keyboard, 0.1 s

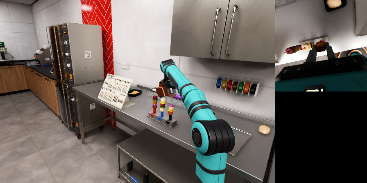R 253 355 1045, 25 94 23, 68 0 -73, 29. Base. Camera 602, 0 31 95, 100 -1 0

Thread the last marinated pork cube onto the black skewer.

> f8 x6
